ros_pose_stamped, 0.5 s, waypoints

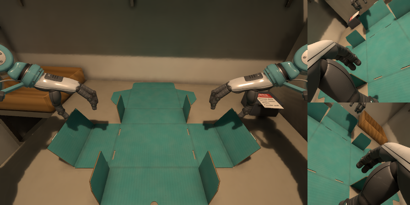R 548 -238 160, 5 17 -98, 33 93 17, 73, tips 15 3 124, 21 91 125, 4 91 125. L 547 237 160, 5 -16 -99, -33 93 -17, 74, tips 15 -2 124, 21 -91 125, 4 -91 125. Base. Head 0 36. Camera 183 0 450, 81 0 -58, 0 -100 0
right_pose: {position: {x: 0.5484, y: -0.2376, z: 0.1601}, orientation: {x: 0.170, y: 0.982, z: 0.087, w: 0.010}}
right_gripper: {position: 0.0729}
right_thumb: {thumb_x: 0.0155, thumb_y: 0.0027, thumb_z: 0.1242}
right_index: {index_x: 0.0211, index_y: 0.0906, index_z: 0.1251}
right_middle: {middle_x: 0.0041, middle_y: 0.0905, middle_z: 0.1253}
left_pose: {position: {x: 0.5470, y: 0.2367, z: 0.1595}, orientation: {x: -0.170, y: 0.982, z: -0.084, w: 0.011}}
left_gripper: {position: 0.0735}
left_thumb: {thumb_x: 0.0152, thumb_y: -0.0023, thumb_z: 0.1243}
left_index: {index_x: 0.0211, index_y: -0.0910, index_z: 0.1251}
left_middle: {middle_x: 0.0042, middle_y: -0.0907, middle_z: 0.1253}
base: {forward: 0.0000, left: 0.0000, turn_left: 0.000}
head: {pan: -0.001, tilt: 0.622}

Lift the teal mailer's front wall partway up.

right_pose: {position: {x: 0.4686, y: -0.1912, z: 0.1538}, orientation: {x: 0.088, y: 0.991, z: 0.038, w: -0.089}}
right_gripper: {position: 0.0446}
right_thumb: {thumb_x: 0.0150, thumb_y: 0.0169, thumb_z: 0.1243}
right_index: {index_x: 0.0210, index_y: 0.0761, index_z: 0.1252}
right_middle: {middle_x: 0.0042, middle_y: 0.0779, middle_z: 0.1254}
left_pose: {position: {x: 0.5445, y: 0.1447, z: 0.1100}, orientation: {x: -0.115, y: 0.993, z: -0.009, w: 0.000}}
left_gripper: {position: 0.0960}
left_thumb: {thumb_x: 0.0151, thumb_y: 0.0125, thumb_z: 0.1233}
left_index: {index_x: 0.0211, index_y: -0.1049, index_z: 0.1242}
left_middle: {middle_x: 0.0042, middle_y: -0.1068, middle_z: 0.1253}
base: {forward: 0.0000, left: 0.0003, turn_left: 0.000}
head: {pan: -0.001, tilt: 0.624}
